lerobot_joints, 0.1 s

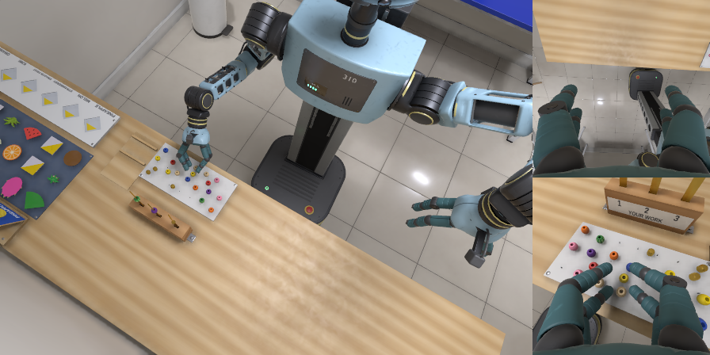R joints -32 10 22 133 42 -64 60, 399 -297 45, 68 23 -70, 33 -94 0, 22, tips 19 -19 131, 19 19 131, -19 19 131, -19 -19 131. L joints 164 52 -137 89 128 -110 115, 404 342 456, 0 0 -100, 0 -100 0, 112, tips 19 66 131, 19 -66 131, -19 -66 131, -19 66 131. Torso joints 708. Base. Camera 716 68 1078, -36 -12 -93, -47 88 6
{"right_j1.pos": -31.5, "right_j2.pos": 10.2, "right_j3.pos": 21.6, "right_j4.pos": 133.1, "right_j5.pos": 41.8, "right_j6.pos": -64.2, "right_j7.pos": 59.8, "right_grip.pos": 19, "right_thumb_x.pos": 18.6, "right_thumb_y.pos": -18.9, "right_thumb_z.pos": 131.0, "right_index_x.pos": 18.6, "right_index_y.pos": 18.9, "right_index_z.pos": 130.6, "right_middle_x.pos": -18.6, "right_middle_y.pos": 18.9, "right_middle_z.pos": 131.2, "right_ring_x.pos": -18.6, "right_ring_y.pos": -19.4, "right_ring_z.pos": 130.9, "left_j1.pos": 164.1, "left_j2.pos": 52.3, "left_j3.pos": -136.7, "left_j4.pos": 88.8, "left_j5.pos": 128.1, "left_j6.pos": -109.6, "left_j7.pos": 115.4, "left_grip.pos": 100, "left_thumb_x.pos": 18.6, "left_thumb_y.pos": 66.1, "left_thumb_z.pos": 131.0, "left_index_x.pos": 18.6, "left_index_y.pos": -66.1, "left_index_z.pos": 131.0, "left_middle_x.pos": -18.6, "left_middle_y.pos": -66.1, "left_middle_z.pos": 131.0, "left_ring_x.pos": -18.6, "left_ring_y.pos": 66.1, "left_ring_z.pos": 131.0, "t1.pos": 707.9, "forward.pos": 0.0, "left.pos": 0.0, "turn_left.pos": 0.0}

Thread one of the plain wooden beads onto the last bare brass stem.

{"right_j1.pos": -34.3, "right_j2.pos": 8.9, "right_j3.pos": 22.7, "right_j4.pos": 131.6, "right_j5.pos": 47.3, "right_j6.pos": -58.1, "right_j7.pos": 54.1, "right_grip.pos": 19, "right_thumb_x.pos": 18.6, "right_thumb_y.pos": -18.6, "right_thumb_z.pos": 130.8, "right_index_x.pos": 18.6, "right_index_y.pos": 19.0, "right_index_z.pos": 130.6, "right_middle_x.pos": -18.6, "right_middle_y.pos": 18.8, "right_middle_z.pos": 131.1, "right_ring_x.pos": -18.6, "right_ring_y.pos": -19.8, "right_ring_z.pos": 130.7, "left_j1.pos": 164.2, "left_j2.pos": 52.4, "left_j3.pos": -136.7, "left_j4.pos": 88.9, "left_j5.pos": 128.1, "left_j6.pos": -109.6, "left_j7.pos": 115.5, "left_grip.pos": 100, "left_thumb_x.pos": 18.6, "left_thumb_y.pos": 66.1, "left_thumb_z.pos": 131.0, "left_index_x.pos": 18.6, "left_index_y.pos": -66.1, "left_index_z.pos": 131.0, "left_middle_x.pos": -18.6, "left_middle_y.pos": -66.1, "left_middle_z.pos": 131.0, "left_ring_x.pos": -18.6, "left_ring_y.pos": 66.1, "left_ring_z.pos": 131.0, "t1.pos": 707.8, "forward.pos": -0.1, "left.pos": 0.0, "turn_left.pos": 0.0}
